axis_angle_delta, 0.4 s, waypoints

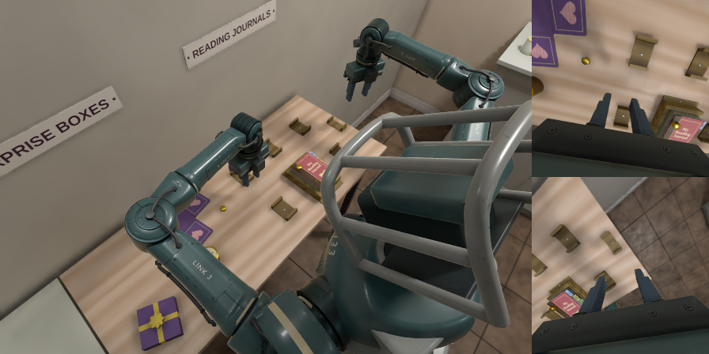R 478 -430 178, 0 -2 -100, -24 -97 2, 51. L 456 21 114, 1 -1 -100, 17 -98 1, 33. Base. Camera 33 274 822, 46 -34 -82, -60 -80 -1

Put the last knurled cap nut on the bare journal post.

right position: 0.0 0.0 0.0
left position: 1.6 8.3 -0.8; rotation: 0.00 0.02 1.00 21.4
